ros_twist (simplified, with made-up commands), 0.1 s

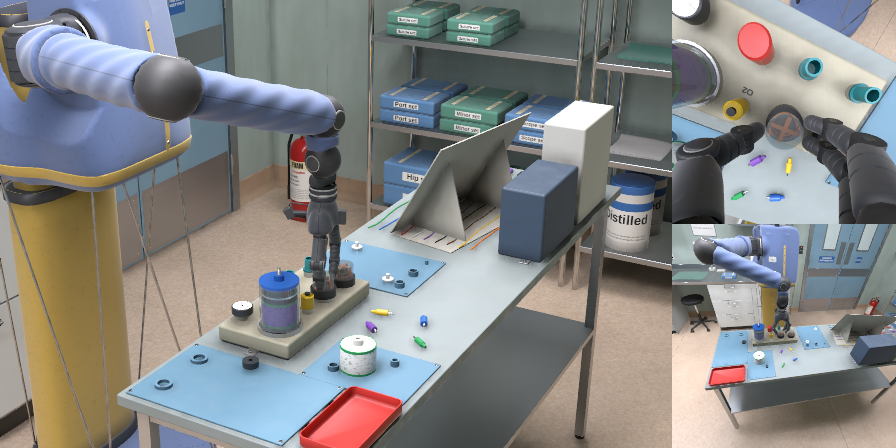R 676 -54 60, 0 0 -100, -34 94 0, 50, tips 0 -37 176, 15 35 178, -15 36 178. Base. Camera 1766 -1876 1052, -46 80 -38, 87 50 0

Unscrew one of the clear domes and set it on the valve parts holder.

twist: {linear: {x: -0.005, y: 0.001, z: 0.004}, angular: {x: -0.03, y: 0.01, z: -1.73}}
gripper: {position: 0.050}
thumb: {thumb_x: 0.000, thumb_y: 0.000, thumb_z: 0.000}
index: {index_x: 0.000, index_y: 0.000, index_z: 0.000}
middle: {middle_x: 0.000, middle_y: 0.000, middle_z: 0.000}
cmd_vel: {linear: {x: 0.000, y: 0.000}, angular: {z: 0.00}}
